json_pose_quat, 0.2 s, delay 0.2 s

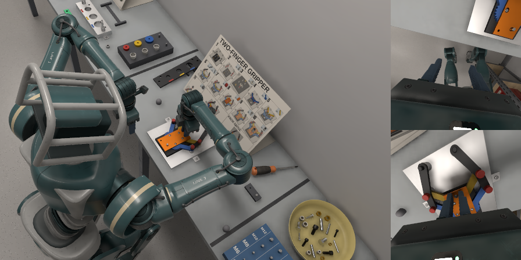R 446 -74 850, 0 1 -100, -44 -90 -1, 14. L 286 83 906, 0 0 -100, -26 -97 0, 65. Base. Camera -166 -463 1995, 47 27 -84, 65 -75 13
{"right": {"position": [0.446, -0.074, 0.850], "rotation": [0.004, -0.974, 0.226, 0.003], "gripper": 0.014}, "left": {"position": [0.286, 0.083, 0.906], "rotation": [0.001, 0.991, -0.131, 0.000], "gripper": 0.065}, "base": [0.000, 0.000, 0.000]}

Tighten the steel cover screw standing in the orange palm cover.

{"right": {"position": [0.446, -0.075, 0.849], "rotation": [0.003, -0.973, -0.231, 0.004], "gripper": 0.008}}
